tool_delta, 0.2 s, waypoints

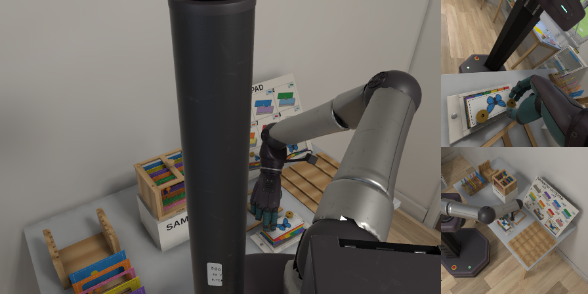R 129 755 717, 0 100 0, -24 0 -97, 21, tips 15 28 124, 24 65 125, 7 64 125, -10 40 66, -21 39 60. Base. Camera 811, -1 57 82, 100 1 0

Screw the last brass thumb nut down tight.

R500500502500500504492t500504500i500495500m500496500r500500500l500500500 B500500500
